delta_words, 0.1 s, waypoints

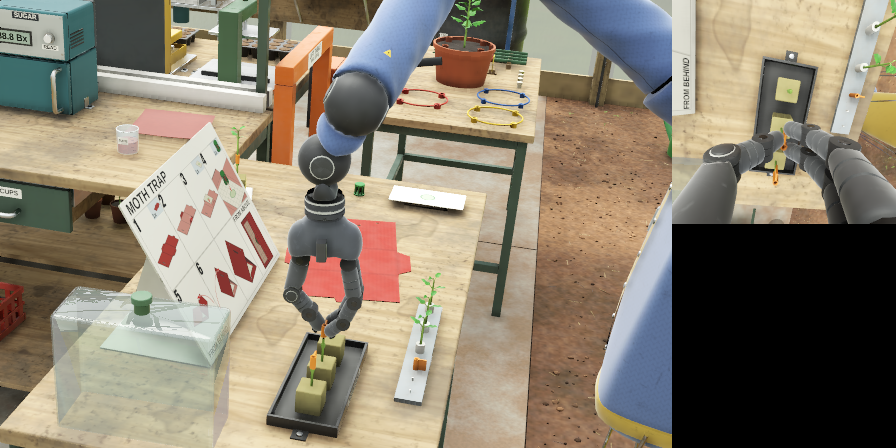R 33 761 1290, 6 100 -2, 99 -7 -11, 0, tips 0 -11 176, 15 9 178, -15 11 179. Base. Camera 879, 3 42 91, 100 -7 0

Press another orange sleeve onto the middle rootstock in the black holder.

R down 6 away 1 ccw 2 open 1t500507497i500497499m500491497 B499500500
